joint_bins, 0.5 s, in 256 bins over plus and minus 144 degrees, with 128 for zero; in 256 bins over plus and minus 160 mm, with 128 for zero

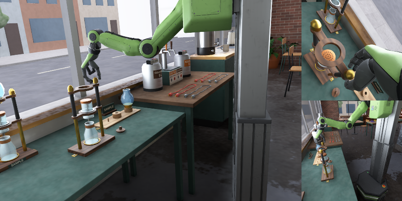R joints 43 4 67 -90 -7, 638 -200 349, -29 -10 -95, 95 5 -30, 35, tips 14 22 124, 24 72 125, 6 72 125, -10 40 66. Torso joints 884. Base. Camera 3 1015 595, 26 -93 -28, -97 -25 -7

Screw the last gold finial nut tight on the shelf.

142 127 101 128 116 92 128 128 128 128 128 128 128 128 128 128 128 128 128 128 128 128
